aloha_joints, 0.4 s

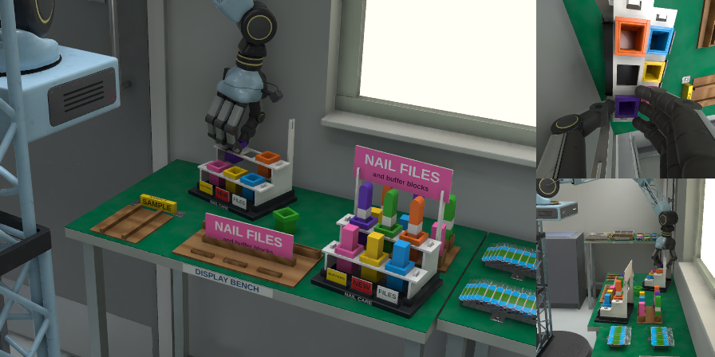R joints -30 70 -42 93 -112 -52 -37, 738 43 903, -7 13 -99, -98 16 9, 36, tips 0 -29 176, 30 23 176, 0 31 179, -30 24 176. Torso joints 717. Camera -756 -956 1605, 78 48 -41, 53 -85 2
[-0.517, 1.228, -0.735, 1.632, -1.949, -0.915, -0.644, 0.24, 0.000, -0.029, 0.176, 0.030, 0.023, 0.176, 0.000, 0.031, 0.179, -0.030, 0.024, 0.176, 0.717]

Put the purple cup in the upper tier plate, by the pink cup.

[-0.509, 1.231, -0.723, 1.634, -1.933, -0.902, -0.664, 0.24, 0.000, -0.030, 0.176, 0.030, 0.024, 0.176, 0.000, 0.032, 0.179, -0.030, 0.023, 0.177, 0.717]
